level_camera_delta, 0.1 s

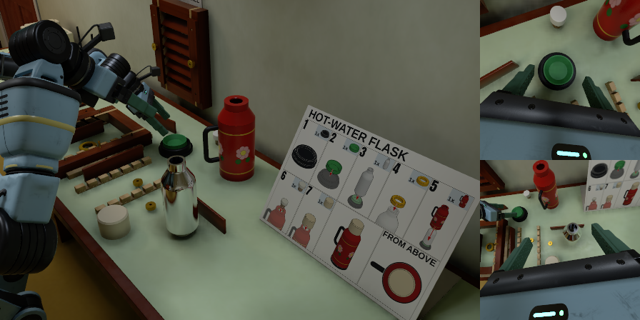R -215 396 813, 51 72 47, 72 -6 -69, 110. L -226 643 1191, 58 81 5, 8 0 -100, 90. Base. Camera 740, 0 54 84, 100 0 0

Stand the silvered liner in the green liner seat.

R525532495497515509479 L457491495500500500495 B500500500
